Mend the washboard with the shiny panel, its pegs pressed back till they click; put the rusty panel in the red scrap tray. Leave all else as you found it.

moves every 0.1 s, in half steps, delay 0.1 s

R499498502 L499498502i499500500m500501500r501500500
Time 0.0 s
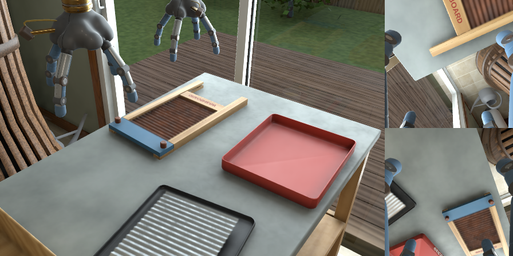C533 R442602450500600500534500594196t500390679i609500679m500609679r391500679e345541414 L494621570500600500466500406195t500610679i610500679m500390679r390500679e393558543

R501498504t500506500i494500500m500494500r506500500 L499498496500506500500t500494500i494500500m500506500r506500500
R503500505500498500500t500512500i489500500m500489500r511500500 L501498487500514498500t500488500i488500500m500512500r512500500
R508502506500496500500i489500500m500489500r511500500 L501498471499532494500t500489500i488500500m500512500r512500500
R515502509500496500500t500509500i489500500m500489500r511500500 L505496453498552492500t500491500i489500500m500511500r511500500
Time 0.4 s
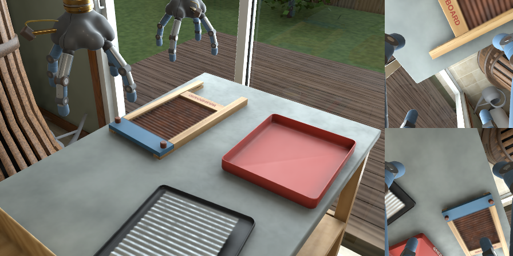C533 R443603450500600500533500594179t500401679i599500679m500599679r401500679e346541414 L494621566502600499454500411178t500599679i599500679m500401679r401500679e391559544

R522504513500494500500t500506500i489500500m500489500r511500500 L506494439498564492500t500494500i489500500m500511500r511500500
R529508516500490498500t500505500i489500500m500489500r511500500 L508492432496570491500t500495500i489500500m500511500r511500500
R537510518500488498500t500505500i489500500m500489500r511500500 L508492430496574491500t500495500i489500500m500511500r511500500
R542512521498486500500t500507500i489500500m500489500r511500500 L507494428496576491500t500493500i489500500m500511500r511500500e498510511
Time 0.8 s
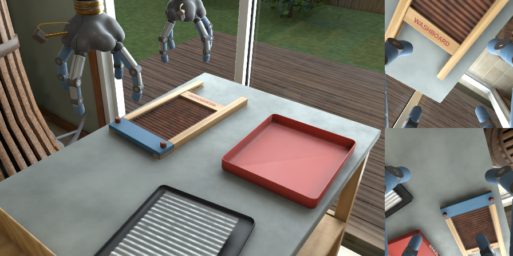C533 R450605453500600501526499596159t500408679i587500679m500587679r413500679e352540416 L496619551507600496416504447159t500592679i586500679m500414679r414500679e388564547

R545512522498486500500t500508500i489500500m500489500r511500500 L509494428494576491500t500492500i489500500m500511500r511500500e506504509
R545512522500486498500t500508500i489500500m500489500r511500500 L510492430492576492500t500491500i489500500m500512500r512500500e515502509
R545512522500486498500t500508500i489500500m500489500r511500500 L510492430492576494500t500491500i488500500m500512500r512500500
R545512522500486498500t500509500i489500500m500489500r511500500 L510492430492574494500t500491500i488500500m500512500r512500500
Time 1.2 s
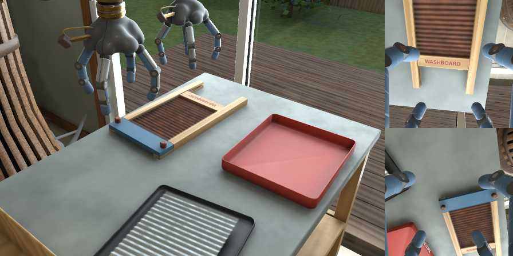C533 R460608457499600500515500599137t500418679i574500679m500574679r426500679e363538419 L499618534508599487400508503135t500582679i573500679m500427679r427500679e390565549

R545512522500486498500t500509500i488500500m500488500r512500500 L510494430490574494500t500491500i488500500m500512500r512500500
R545514522500486498500t500509500i488500500m500488500r512500500 L510494432488574495500t500491500i488500500m500512500r512500500
R545512522500484498500t500509500i488500500m500488500r512500500 L512492431487576497500t500491500i488500500m500512500r512500500e550474494
R545512522500486498500t500511500i487500500m500487500r513500500 L511492429487576499500t500489500i488500500m500512500r512500500
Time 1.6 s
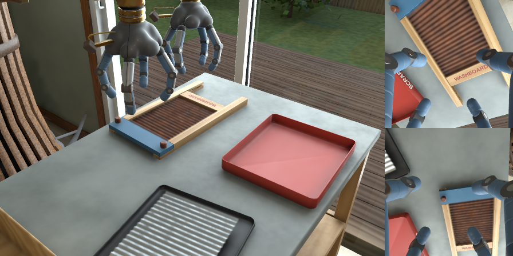C533 R470611461500600500504500600112t500429679i560500679m500560679r440500679e373537424 L501617517501597478418513556110t500570679i559500679m500441679r441500679e398562550

R542510519500488498500t500512500i487500500m500487500r513500500 L511490427487574499500t500488500i487500500m500513500r512500500
R537510518500488498500t500512500i487500500m500487500r513500500 L511492429488574501500t500488500i487500500m500513500r513500500
R529508516500490498500t500513500i487500500m500487500r513500500 L510490434488572501500t500487500i487500500m500513500r513500500
R522506513500492500500t500513500i487500500m500487500r513500500 L509490438488566501500t500487500i487500500m500513500r513500500
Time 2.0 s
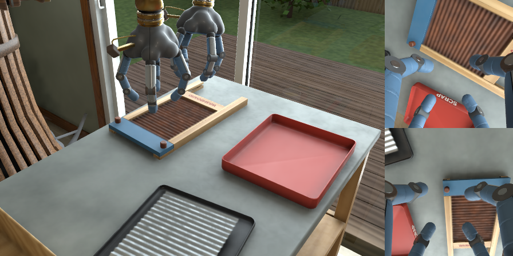C533 R479614465500600500495500600082t500444679i545500679m500545679r455500679e381535428 L503616501485595474461519590080t500556679i544500679m500456679r456500679e412553549

R515502511500494500500t500513499i487500499m500487499r513500499 L507492451490552500500t500487500i487500500m500513500r513500500
R508500508t500513499i487500499m500486499r514500499 L505492470494534499500t500487500i487500500m500513500r513500500
R503500505t500513500i492500500m500492500r508500500 L501494485496518499500t500487499i487500499m500513499r513500499
R499498504500500498500t500512500i495500500m500495500r505500500 Lt500487499i486500499m500514499r514500499
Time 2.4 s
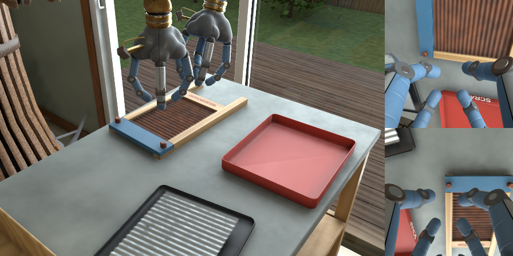C533 R482615466500600500492500600051t500460679i531500679m500531679r469500679e384535430 L504615493477594475489523597049t500539679i530500679m500471679r470500679e422545549

Rt500511500i496500500m500496500r504500500 L499498502498500499500t500487499i487500499m500513499r513500499
Rt500505498i491500496m500491496r509500496 L499498504t500489500i495500500m500505500r505500500
Rt500518491i470500484m500470484r530500484 Lt500489501i495500500m500505500r505500500
Rt500503500i500500501m500500501r500500501 Lt500489500i497500500m500503500r503500500
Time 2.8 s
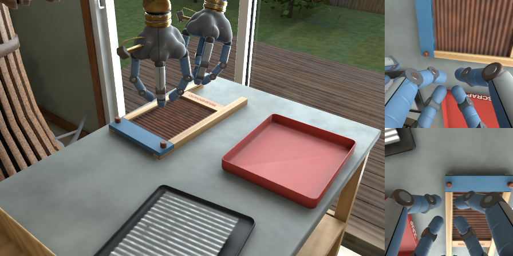C533 R482615466500600500492500600028t500472676i520500675m500520675r480500675e383535430 L505615493478594474489524596024t500525679i519500679m500481679r481500679e422545549

Rt500509496i489500494m500489494r511500494 Lt500496497i490500495m500510495r510500495
R497496505t500519489i477500483m500477483r523500483 L495496503t500482488i470500481m500530481r530500481
Rt500496502i507500503m500508503r492500503 Lt500498499i496500498m500504498r504500498
Rt500491507i516501509m500516509r483501509 Lt500485494i482499488m500519488r518499488
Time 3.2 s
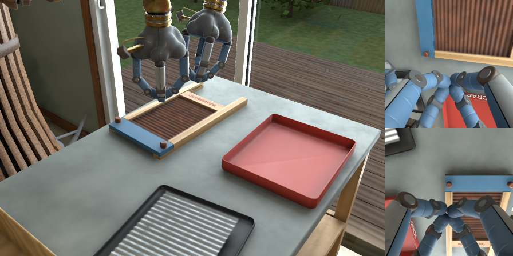C533 R482615466500600500492500600006t500485671i509498670m500510670r491498670e383535430 L504615493478594474489524596005t500515675i509502675m500490675r491502675e421546549

L499498504t500493498i491498495m500510494r509498495
Rm500509504 Lt500499500i499499499m499502499r501499499
R499498502r497500501 Lt500503503i508500504m499493503r492500504
R496498501 L494498501t500502501i504500502m499498501r496500502
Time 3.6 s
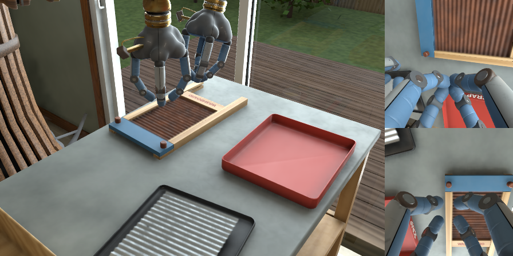C533 R482615466500600500492500600033t500474679i526500679m500526679r473500679e383535430 L504615493478594474489524596008t500515677i511501676m500488676r489501676e422546549

R492498500i501500500 L492496500i502500501r498500501 B502500501
R487498499 L487496497500502500500i501500500m500499500r499500500e502490493 B504501503
R485498497500502500500e494496493 L486498495t500491496i488500493m500512493r512500493 B505501504
R483498496 L485500496500502500500t500483490i476499484m501523484r524499484 B506501504
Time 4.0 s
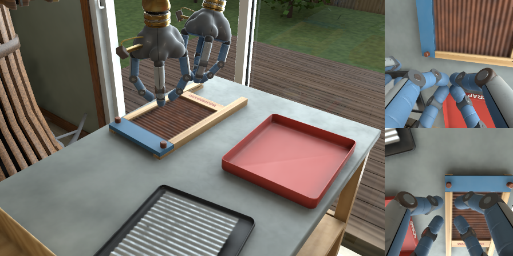C533 R482615466500600500492500600033t500473679i527500679m500526679r473500679e384535429 L504615492478594474489524596007t500514677i513501676m499488676r487501676e421546548

R476498493 L478498495t500479487i471500479m500529479r529499479 B507501505
R471498492500502500500 L473498490500502500500t500487492i481500487m500519487r519500487 B508501506
R469498491500504500500 L471498488500504500500t500494496i490500493m501510493r510500493 B509501507
R467498489 L469498489t500500499i499500499m501501499r501500499 B510502508
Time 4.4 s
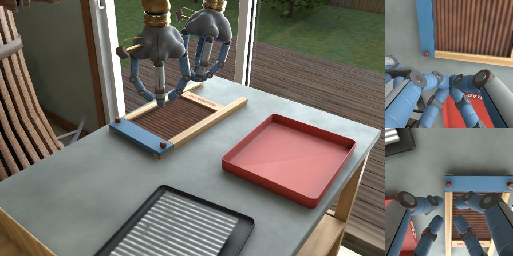C533 R481615466501600500492500600033t500474679i527500679m500526679r473500679e384536426 L504615492478594474489524596001t500511676i510500675m500490675r490501675e421548548

R464498487500504502500 L466500487500504500500t500504502i505500502m501495502r496500502 B511502508
R463498489 L464500485r496500502 B513502509
R458498486498504500500 L462498483500504500500t500502501 B514502510
R456498484498504500500 L460498483t500496498i494500497m500506497r506500497 B514503510
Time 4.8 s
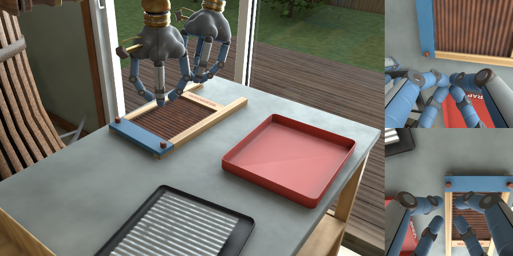C533 R481615466500600500492500600033t500474679i527500679m500526679r473500679e386538423 L504615492478594474489524597010t500515677i514501676m500486676r486501677e421551548

R455498486500504500500 L458498482498504502500t500486492i480500488m500520488r519500488 B514503510
R451498487500504500500 L454498482498506502500t500478485i470500477m500531477r530500477 B515502511
R451498484500504502500e462504482 L454498482500506500500t500483488i475500482m500525482r525500482 B515502512
R450498482500506502500e463502482 L454500477500506500500t500490493i484500489m500515489r516499489 B516503512
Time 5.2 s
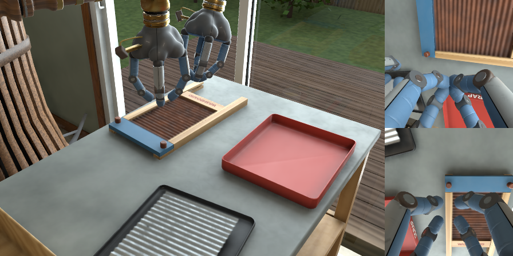C533 R481615466501600500492500600033t500474679i527500679m500526679r473500679e387540419 L504615492478594474489524596001t500511675i509501674m500491674r491501674e421554548

R449498482e459504482 L454498479500504500500t500496498i493500496m500507496r507499496 B516503512
R449498483500504500500 L453498481500504500500t500502501i502500501m499498501r498499501 B517503512
R447498483500506502500 L453498478500506500500t500505501i505500502m499495502r495500502e474504487 B517503512
R447498482500506502500 L453498478t500504501m500496502e476502487 B516503512
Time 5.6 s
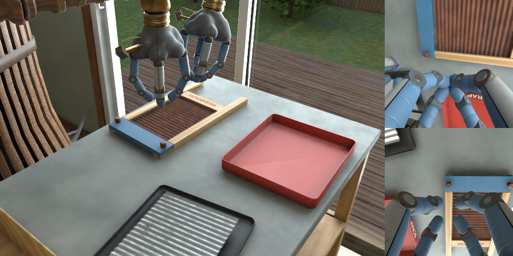C533 R481615466500600500492500600033t500474679i527500679m500526679r473500679e389542416 L504615492478594474490524597007t500514677i512501676m500488676r488501676e422557549

R450500484500504500500 L453500479500504502500i503500501e477504491 B516502512
R450498483500504500500 L452498481500506502500t500489494i485500491m500516491r516500491e477504492 B516502512
R450498483500504502500 L454498480500506500500t500475483i466500473m500534473r534499473 B516503511
R452498484500504502500 L458498480500504500500t500465472i454499455m500546454r546499455 B515503511
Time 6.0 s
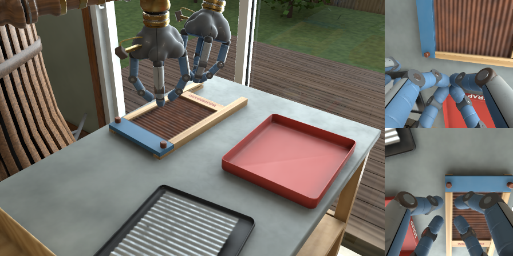C533 R481615466501600500492500600033t500474679i527500679m500526679r473500679e390543413 L504615492478594475489524597002t500512675i509501674m500490674r490501674e422560550

R455498488498504500500 L458498481498504500500t500473479i463500466m500537465r537499466 B515502511
R455498487498504500500 L459498483498504500500t500479484i470500475m500530474r530500474 B514502511
R457498485500504502500 L461498484500504500500t500485489i477501482m501524481r523501482 B513502510
R459498486500504502500 L463498484500504502500t500490493i484502488m501516488r516501488 B513502509
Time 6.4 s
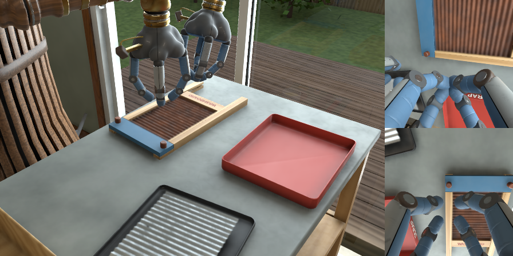C533 R481615466500600500492500600033t500474679i527500679m500526679r473500679e392544412 L504615492478594474489524596000t500511674i509501673m500491673r491501673e423562551

R463498488500504500500 L465498486500504502500t500496496i492502494m502508494r508502494 B512502508
R468498489500504500500 L467500487500504500500t500501499i500502499m501500499r500501499 B511502508
R468498491 L472498489t500506502i507501503m501493503r492501503 B510502507
R470498493500502502500 L474498491500502500500r493500503 B509501506
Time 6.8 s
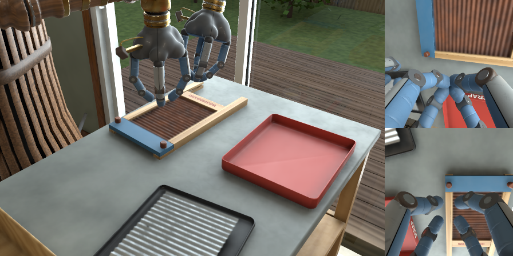C533 R481615466501600500492500600033t500474679i527500679m500526679r473500679e392544411 L504615492478594474489524597007t500515675i512502674m500488674r488502674e424564553

R476498493 L478498491i505501503 B507501505
R480498494500502500500 L480498492500502500500t500492496i489500494m500511494r511500494 B506501505
R482498496 L484498494t500475483i466499474m500534474r534499474 B505501504
R486498498 L488498498498502500500t500463470i452499452m500548452r549499452 B504501503
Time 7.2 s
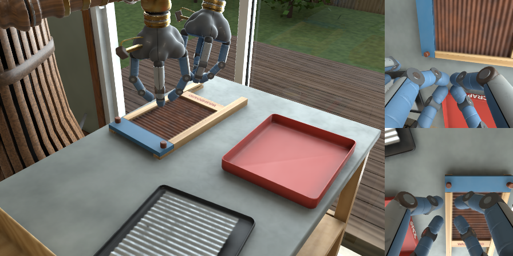C533 R481615466500600500492500600033t500474679i527500679m500526679r473500679e393544410 L504615492478594475489524597002t500512674i510502673m501491673r490501673e425565554

R492498500 L492498500t500469474i458499458m500541459r542499459 B503500502
R494498500 L494498502t500475480i464499467m499535468r535499468
Lt500480484i471498475m498529475r528499476
R498498502500502500500 Lt500485489i477498482m498522482r522498483
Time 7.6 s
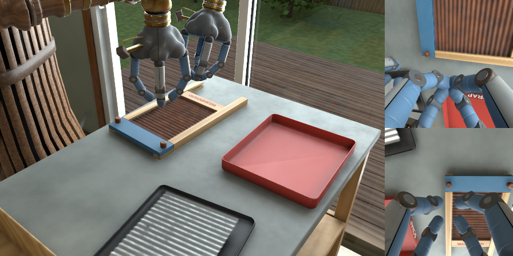C533 R481615466500600500492500600033t500474679i527500679m500526679r473500679e393543410 L504615492478594474489524596000t500511673i509502672m501491672r492501672e425565554

R498498504 L498498502t500491493i484498489m498515489r514498490
Lt500496497i492497495m498508495r507499496
Lt500502500i500497500m499500500r499499500
Lt500507503i509498504m499492504r491499504
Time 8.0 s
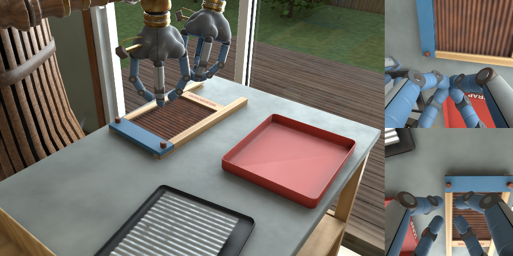C533 R481615466500600500492500600033t500474679i527500679m500526679r473500679e393544410 L504615492478594474489524596004t500513674i510501673m500489673r490501673e425565554

Lt500507503m499492504r492500504
Lt500504503
Lt500483491i478500486m500522485r522500486
Lt500467476i457500463m500543462r543500463
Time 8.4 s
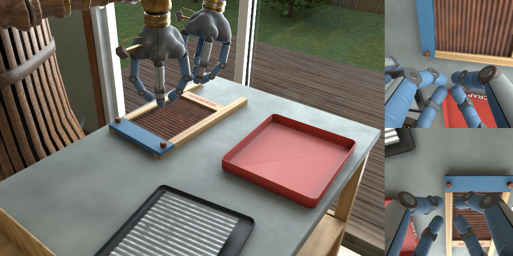C533 R481615466500600500492500600033t500474679i527500679m500526679r473500679e393544410 L504615492478594474489524596011t500516675i514499675m500486675r486500675e425565554

Lt500463469i451500451m500549451r548500451
R498504502 L498504502t500471476i461500461m501540461r540500461
R498516502e502518500 L498516502t500477482i467499470m501534470r533500470e506514498
R498532502e502536500 L498532504t500482486i473500478m501528477r527500477e504532498
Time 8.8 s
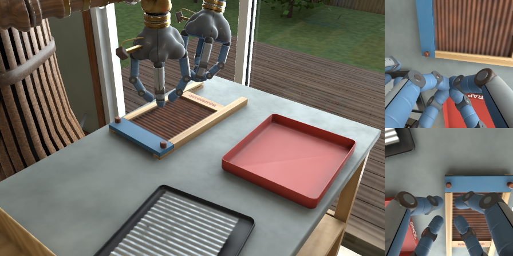C533 R481617466500600500492500600033t500474679i527500679m500526679r473500679e393545410 L504617492478594474489524596000t500510673i508500671m499491671r491501671e425566554

R498544502e502544500 L498546504t500487490i480500484m500522484r521499484e504540498
R498550502e500544502 L498550502t500492494i487501490m500514490r514500490e504540500
R498544502e502542502 L498544502t500497498i495501496m500507496r506500496e504538500
R498538504e502540500 L498538502t500503501i502501501m501498501r498500501e504536498
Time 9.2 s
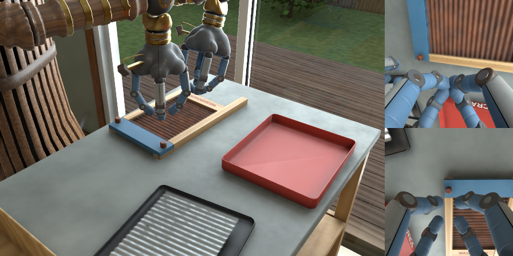C533 R481627466500600500492500600033t500474679i527500679m500526679r473500679e393555411 L504627492478594474489524596003t500512673i509501672m499490672r490501672e425576554

R498536504e502540500 L498536502t500508503i510501505m501491505r491501505e504536498
R498538502e502542500 L498538502e504538498
R500538502e502542500 L498538502t500498499i498500499m500502499r502500499e504538498
R500532502e502538498 L498532502t500478487i471500479m500529479r529499479e504536496
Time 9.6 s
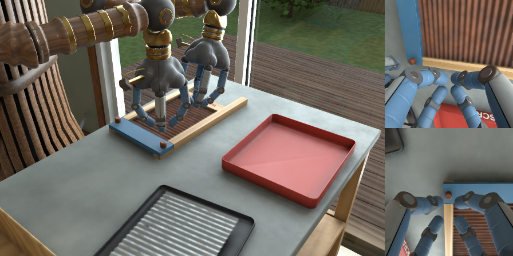C533 R481636466500600500492500600033t500474679i527500679m500526679r473500679e393564411 L504636492478594474489524596016t500518676i517501676m500483676r483502676e425585554

R498516502e502528498 L498516502t500464473i453500456m500547456r547499456e504526494
Lt500467472i456500455m500544455r544499455
Lt500473478i463499465m500537464r537499464
Lt500478483i469499473m500531472r531499472
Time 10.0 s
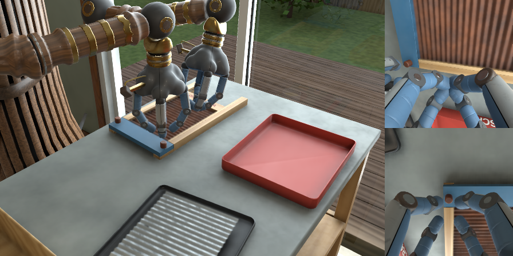C533 R481638466500600500492500600033t500474679i527500679m500526679r473500679e393567410 L504638492478594474489524596000t500510672i508501671m500491671r492501671e425589554

Lt500483487i475499480m499525479r525498479
Lt500489491i482498487m499518486r518498486
Lt500494495i489498493m500511492r511498492
Lt500500499i497498498m500504497r503498498
Lt500505502i505498503m500496502r495499503
Lt500508504i510498506m501491505r490499506
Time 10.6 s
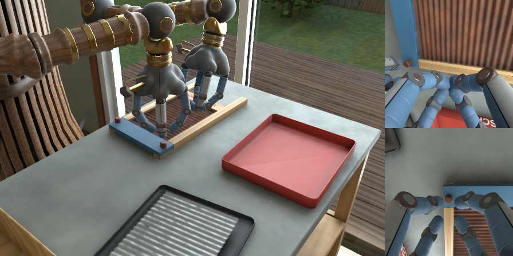C533 R481638466500600500492500600033t500474679i527500679m500526679r473500679e393567410 L504638492478594474489524596005t500513673i510501672m500489672r490500672e425588554

Lr491499505
Lt500491495i488500492m500513492r512500492
Lt500472481i463500469m500537470r538500469
Lt500462469i450501449m500550450r550500449
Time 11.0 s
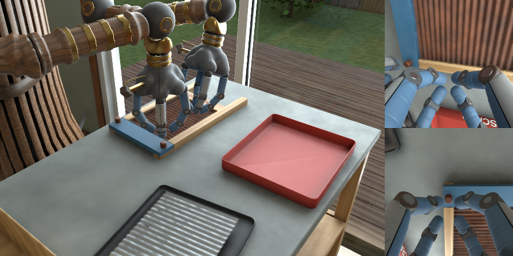C533 R481638466500600500492500600033t500474679i527500679m500526679r473500679e393567410 L504638492478594474489524596006t500514673i512499673m500488673r488500673e425588554

Lt500470475i459500458m500542458r541500458
Lt500476481i465499468m500536468r535499468
Lt500481485i471498475m500530475r529499475
Lt500486490i478498483m499523482r522498483
Lt500491493i485498489m499517488r515498489
Lt500497497i492498495m499509494r508498495
Lt500502501i500499500m500501500r500499500
Lt500507503i508499504m500493504r492499504
Lt500508504i510499505m500491505r490500505
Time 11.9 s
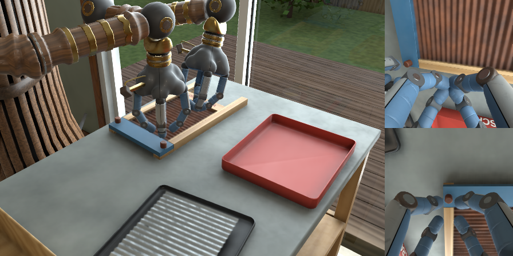C533 R481638466500600500492500600033t500474679i527500679m500526679r473500679e393567410 L504638492478594474489524596005t500513673i511500672m500488672r489500673e425588554

Lt500503501i503499501m500497501r497500501
Lt500483490i476500483m500525483r524500483
Lt500466475i455500459m500545459r545500459
Lt500465472i455500455m500545454r545500455
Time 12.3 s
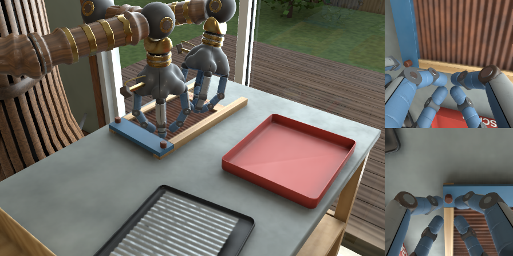C533 R481638466500600500492500600033t500474679i527500679m500526679r473500679e393567410 L504638492478594474489524596002t500512672i510500671m500490671r490500671e425588554

Lt500473478i463500464m500538463r537499464
Lt500479483i469500472m501532471r531500472
Lt500484488i476501480m501526479r525501480
Lt500489491i482502486m502519485r518501486
Lt500494495i489502492m501512491r511502492
Lt500499499i497502498m501504497r504502498
Lt500504502i505502503m500496502r496502503
Lt500508504i511502506m500489506r489501506
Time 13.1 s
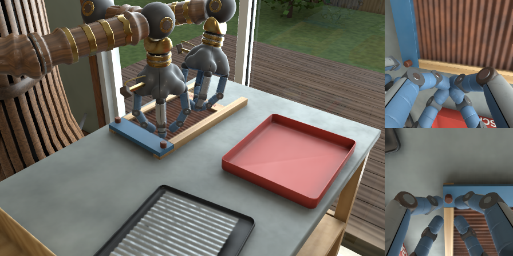C533 R481638466500600500492500600033t500474679i527500679m500526679r473500679e393567410 L504638492478594474489524596004t500513673i510501671m500489671r490501672e425588554

Lr490501505
Lt500501501i503500502m500497502r497500502
Lt500481489i474499483m500526483r526499483
Lt500466475i454499460m500546460r546499460
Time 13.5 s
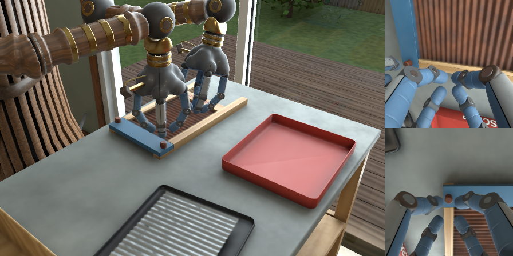C533 R481638466500600500492500600033t500474679i527500679m500526679r473500679e393567410 L504638492478594474489524596017t500518676i518502676m500481676r482502676e425588554

Lt500464471i452499453m500548453r547499452
Lt500471477i461499462m500538463r539499462
Lt500477482i467499471m501532472r533499470
Lt500482487i473499478m501526479r527499478
Lt500487491i480498485m501520486r520498485
Lt500492495i487498491m500513492r513498491
Lt500498498i494497497m500505497r506497497
Lt500504501i502498501m499498501r498498501
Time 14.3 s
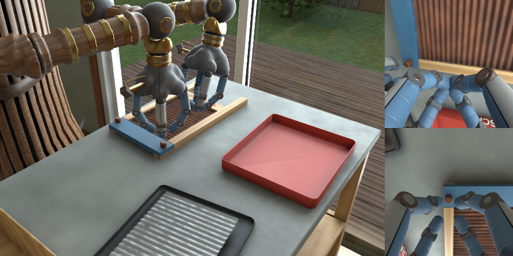C533 R481638466500600500492500600033t500474679i527500679m500526679r473500679e393567410 L504638492478594474489524596002t500512673i510501672m500490672r490501672e425588554

Lt500508504i509498505m499490505r490498505
hold
Lt500495498i495499496m500506496r506499496
Lt500476484i468500475m500532475r532500475
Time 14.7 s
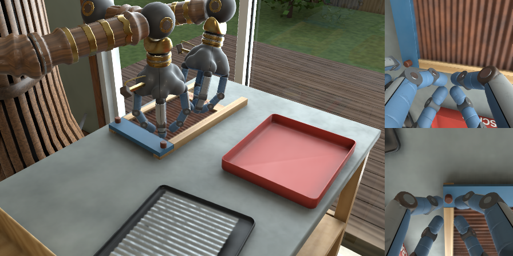C533 R481638466500600500492500600033t500474679i527500679m500526679r473500679e393567410 L504638492478594474489524596015t500518676i516499676m499483675r483499676e425588554

Lt500463470i452501452m500549452r549501452
Li458500457m500543456
Lt500475479i465500466m501536466r536500466
Lt500480484i471499475m502530474r530499474
Lt500485489i477499482m503523481r524498481
Lt500490493i484498489m503517488r517499488
Lt500496496i491499494m503509493r510500493
Lt500501500i499499499m503502499r502500499
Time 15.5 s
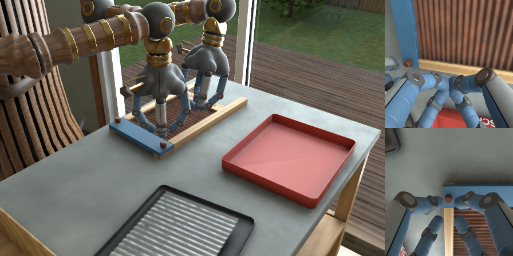C533 R481638466500600500492500600033t500474679i527500679m500526679r473500679e393567410 L504638492478594474489524596002t500511672i510500671m500489671r490501671e425588554

Lt500506503i507500504m503494504r494501504
Lt500508504i511500506m502490506r490501506
Li509500505
Lt500494497i492500495m500508495r508500495
Lt500475484i465500474m500535474r534499474
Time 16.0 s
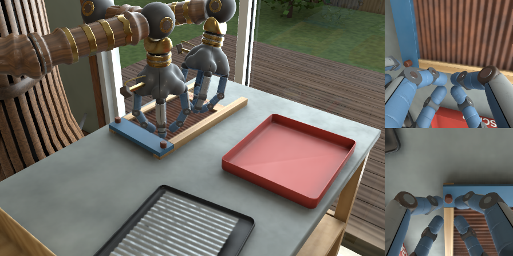C533 R481638466500600500492500600033t500474679i527500679m500526679r473500679e393567410 L504638492478594474489524596019t500519676i519500677m502481676r481501677e425588554

Lt500463470i450500451m499550451r550499451
Li457500457m500542457r542500457
Lt500475479i464499466m500536466r536499466
R498500502 L498500502t500516507i518498509m499482508r483499509
R498512502 L494510498t500513507i515498509m499485508r485498509
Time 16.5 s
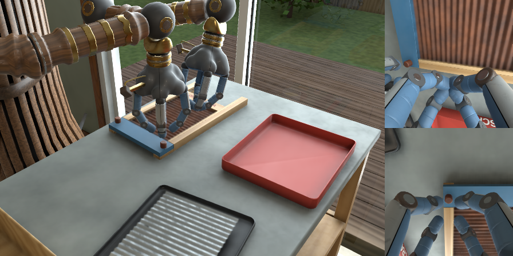C533 R481638466500600500492500600033t500474679i527500679m500526679r473500679e393567410 L504638492478594474489524596000t500510672i509501671m500491671r491501671e425588554

R500524502 L490522494t500513506r486499508
R500538504 L484538486i507499504m499492504r494500504
R500548504 L480550482t500500501i500500501m500498502r500500501
R500544502 L482548486i498501500m500501501r502500500
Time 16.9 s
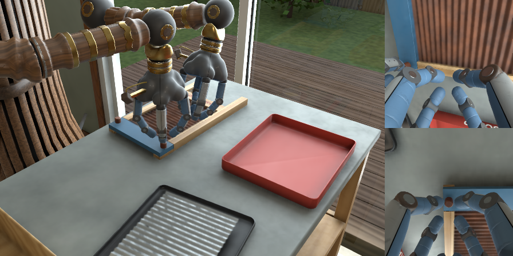C533 R481645466500600501492499600033t500474679i527500679m500526679r473500679e393570412 L502645489478594474489524596028t500524678i523499679m499476678r478499679e424590555

R498532502 L492538494i497501499m500497500r504500499
R498516502 L498530500t500497500i496501500m500498500r504500500
L496530504t500502500i496500500
R500502502t500506500i496500500m500496500r505500500 L498530502i496500500r499503503
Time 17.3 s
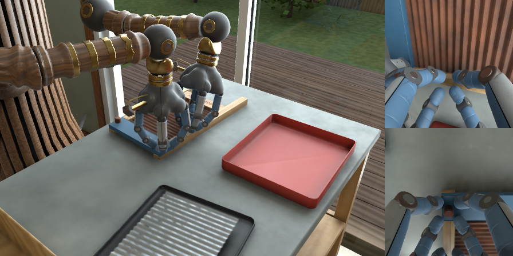C533 R481651466500600500492500600033t500474679i526499678m500526678r473500679e392571413 L500651488478594474489524596025t500519677i520500679m499474679r486497676e424590556

Rt500511500i490501501m500490501r501500500 L498528498t500505502i495500500r498504503
Rt500513499i489501500m500489500 Lt500507503i495500500r497504504
Rt500506497i493500498m500493498r507501497 Lt500508504i495500500r497504505
Rt500514490i485500489m500485489r521501489 Li494500500m501500500
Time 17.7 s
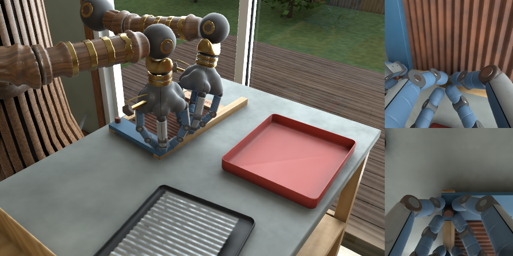C533 R481651466500600500492500600019t500479681i518500679m500518679r475499679e392571413 L500652489478594475489523597025t500519675i515500680m499474679r492497674e424590556

Rt500523483i474499479m500474479r534501479 Li493500499m501501500r497503504
R500500504500500500500t500527481i469500475m500469475r533500476 Li492499499r498502504
R498496504m500470477r528500480 Li492499498r499502503
R498494504m499471479r526500482 Li492498498r500501503
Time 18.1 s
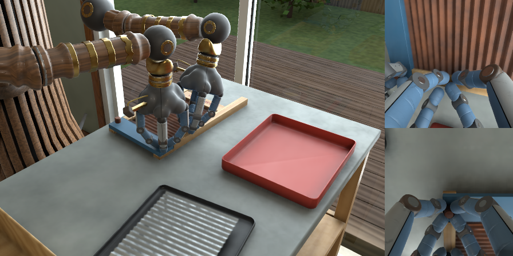C533 R482652466500600499492501600015t500480678i517500676m501515675r486500674e393571413 L500651488477594474489524596027t500521676i514502681m500475679r495499676e425590556

R498492504m499472479 Lt500496499i481498489m500514493r507501495
R498490504 Lt500482490i467498477m500529483r521501483
R498484504 Lt500473484i456498465m500538474r531501472
R498476504 Lt500480487m500530479
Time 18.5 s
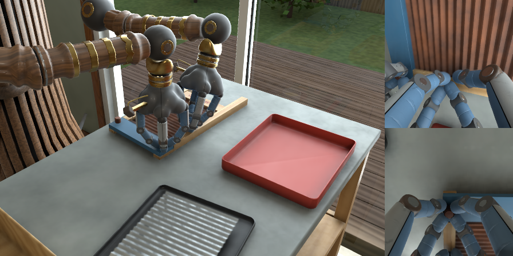C533 R482652466501600499491501600015t500480678i517500676m501515675r486500674e393571413 L499652488476593474489524596011t500517675i511502680m501486674r499501674e425590556

R498474504 Lm499525481r528498476
R498476504 Lm498524482
Rt501524484i467500475r524501483
Rt501524485
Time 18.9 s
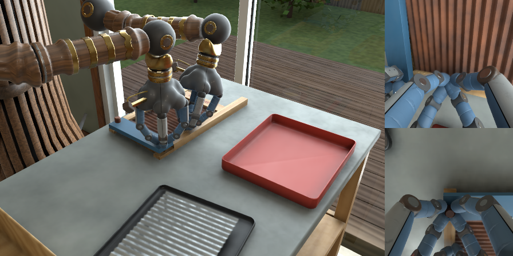C533 R482648466501600499491501600013t500482677i519500677m502515675r488500673e393570412 L499652488476593474489524596008t500516674i511501680m502489672r500502673e425590556

Rt501523485
Rt501523485r522501484
Rt501513493i480500488m498484490r513501492 Lt500474480i447499450m498535469r538498462
Rt500501499i498500499m500498499r501500499 Lt500468474i442499438m498541460r544498451
Rt500499500i501500500m500501500r499500500 Li442499437m498542459r544498450
Rt500498500m500502500r498500500 Lt500468474i442499436
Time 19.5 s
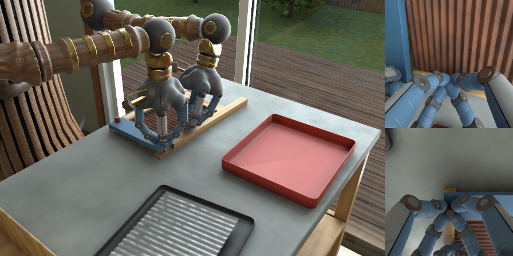C533 R481648466501600499491501600015t500481678i520499677m502515675r487499674e393570412 L499652488476593474489524596006t500515674i511501680m502490672r501502673e425590556

Rt500498500i501501500m500502500 Lm498541459
Rt500498500i502501500m500503500r498500500
Rt500492500i509500500m499510502r488501502
Rt500490501i511500501m499513503r485501504
